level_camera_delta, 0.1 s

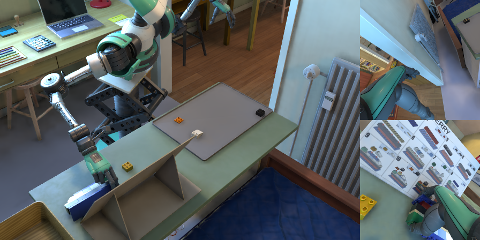R -255 1081 920, 18 96 -22, 62 -28 -73, 65, tips 15 8 124, 24 87 125, 7 88 125, -11 43 56, -22 42 51. L 245 905 1932, 0 100 0, -92 0 38, 96, tips 15 12 123, 21 -106 124, 4 -106 125, -13 -107 122, -28 -104 102. Base. Camera 1115, 1 64 77, 100 -1 0

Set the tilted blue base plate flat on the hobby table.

R492497507506499505485t504542490i498476497m499476495r500500500l500500500 L500500500 B500500500
